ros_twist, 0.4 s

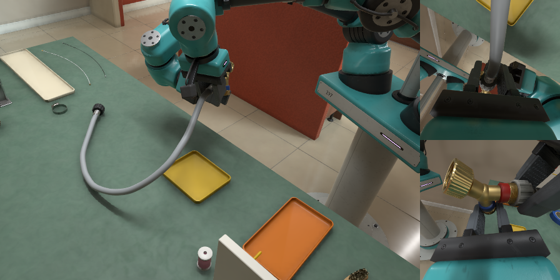R 686 -27 171, -45 89 -6, 83 44 33, 25. L 726 0 214, -31 -7 -95, 58 -80 -14, 33. Camera 1038 581 617, -37 -67 -64, -90 43 6

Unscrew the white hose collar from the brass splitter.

right_twist: {linear: {x: 0.000, y: 0.000, z: 0.000}, angular: {x: 0.00, y: 0.00, z: 0.00}}
right_gripper: {position: 0.000}
left_twist: {linear: {x: -0.001, y: 0.001, z: -0.002}, angular: {x: -0.91, y: -0.69, z: 0.05}}
left_gripper: {position: 0.045}
